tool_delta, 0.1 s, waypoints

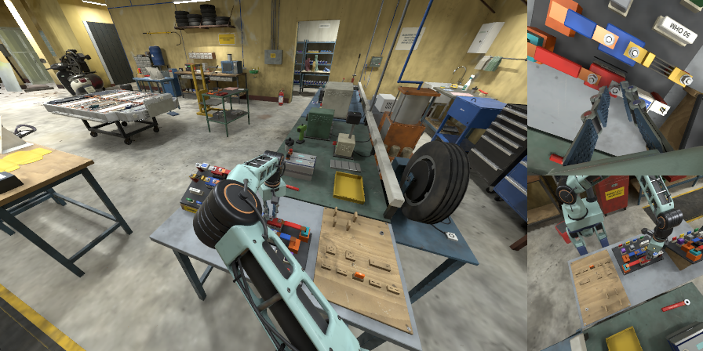R 32 605 531, 0 100 0, -94 0 -34, 22. Base. Camera 691, 0 59 81, 100 0 0

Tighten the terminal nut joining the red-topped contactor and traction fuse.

R500500495500500429500 B500500500
